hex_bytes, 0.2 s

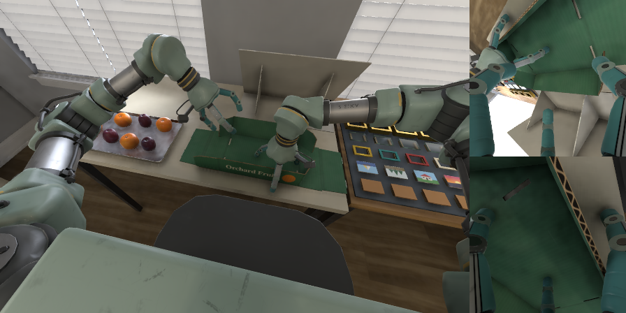R 143 511 327, 1 100 2, -96 1 -28, 142, tips 0 -83 147, 71 41 147, -72 42 146. L -18 373 413, 61 79 -8, -76 61 22, 104, tips 0 72 147, 48 -28 147, -46 -26 147. Base. Head 12 54. Camera 525, 0 81 59, 100 0 0

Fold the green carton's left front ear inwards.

8008008008008008000E780080E7F77EF7F67F0800800800A858E07D38088487B34EC8008008007D7815800826811800800800800800800
